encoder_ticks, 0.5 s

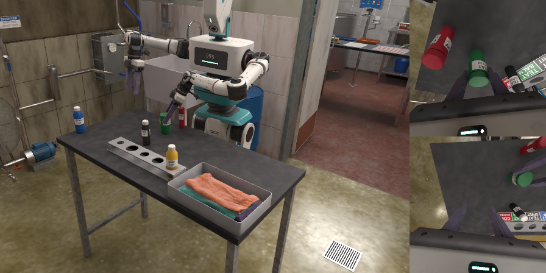R joints 111 64 -96 115 -84 95 -114, 427 -301 216, 13 -4 -99, 27 96 0, 64. L joints 80 10 -95 113 53 -71 58, 380 -123 83, 31 -39 -87, 78 63 0, 55. Torso joints 392. Base. Camera 1620 909 791, -76 -48 -45, -55 84 3
3306,2780,958,3361,1095,3124,752,64,2956,2157,971,3338,2653,1240,2708,55,392,0,0,2048

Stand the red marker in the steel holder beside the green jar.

3305,2774,958,3373,1094,3124,790,64,2962,2159,980,3342,2662,1233,2708,46,392,0,0,2048
